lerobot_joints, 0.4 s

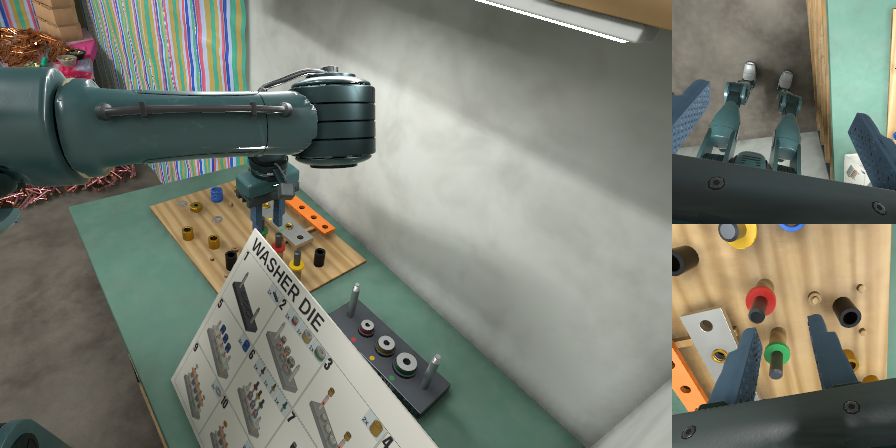R joints 36 93 -62 101 -93 63 -16, 325 -518 122, 0 -1 -100, -43 90 0, 38. L joints 116 8 -92 75 114 -98 68, 457 -15 438, 0 0 -100, 0 -100 0, 110. Torso joints 485. Base. Camera -308 -421 637, 74 -28 -62, -26 -96 12
{"right_j1.pos": 35.6, "right_j2.pos": 93.2, "right_j3.pos": -62.3, "right_j4.pos": 101.0, "right_j5.pos": -93.0, "right_j6.pos": 63.5, "right_j7.pos": -16.4, "right_grip.pos": 34, "left_j1.pos": 115.9, "left_j2.pos": 8.0, "left_j3.pos": -92.0, "left_j4.pos": 74.6, "left_j5.pos": 114.5, "left_j6.pos": -98.2, "left_j7.pos": 68.0, "left_grip.pos": 100, "t1.pos": 485.2, "forward.pos": 0.0, "left.pos": 0.0, "turn_left.pos": 0.0}

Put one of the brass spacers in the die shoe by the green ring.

{"right_j1.pos": 43.3, "right_j2.pos": 77.6, "right_j3.pos": -64.6, "right_j4.pos": 100.7, "right_j5.pos": -103.6, "right_j6.pos": 71.7, "right_j7.pos": -2.6, "right_grip.pos": 34, "left_j1.pos": 115.9, "left_j2.pos": 8.0, "left_j3.pos": -92.0, "left_j4.pos": 74.6, "left_j5.pos": 114.5, "left_j6.pos": -98.2, "left_j7.pos": 68.0, "left_grip.pos": 100, "t1.pos": 485.4, "forward.pos": 0.1, "left.pos": 0.0, "turn_left.pos": 0.0}
